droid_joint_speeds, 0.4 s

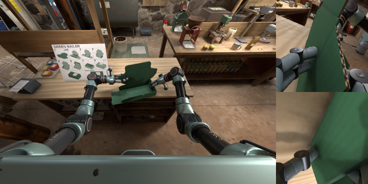R joints 33 2 71 38 -87 -121, 642 -116 896, 25 59 -77, -61 71 35, 11, tips 0 -14 144, 12 16 146, -12 13 143. L joints 33 8 61 91 -87 22, 615 81 994, 14 -98 -11, -94 -16 31, 0, tips 0 -3 141, 12 -14 144, -12 -22 145. Torso joints 731. Base. Head 0 53. Camera 125 1 1484, 60 0 -80, 0 -100 0

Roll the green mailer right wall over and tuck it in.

[0.00, -0.02, 0.02, -0.07, 0.00, -0.01, 1.00, 0.000, 0.008, -0.006, 0.000, -0.007, -0.002, 0.000, -0.007, -0.002, 0.00, 0.00, -0.01, 0.00, 0.00, 0.00, 1.00, 0.000, 0.000, 0.000, 0.000, 0.000, 0.000, 0.000, 0.000, 0.000, 0.000, 0.000, 0.000, -0.002, 0.00, 0.00]
